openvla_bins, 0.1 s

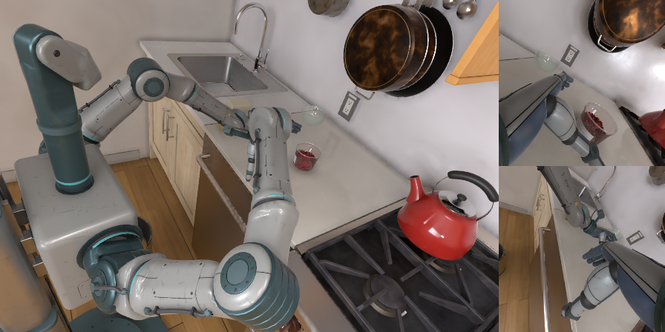R 8 -7 814, -20 76 62, 17 -60 78, 93, tips 15 -10 122, 21 103 119, 4 105 123, -13 105 119, -28 101 98. L 158 -92 1043, 76 64 -11, -54 52 -66, 93, tips 15 37 105, 21 -130 99, 4 -132 103, -13 -132 100, -32 -123 78. Camera 1539, 19 -76 -62

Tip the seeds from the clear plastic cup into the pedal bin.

128 128 128 128 128 128 255 128 128 128 128 128 128 128 128 128 128 128 128 128 128 128 129 129 128 128 128 128 255 128 128 128 128 128 128 128 129 129 128 131 131 129 130 129
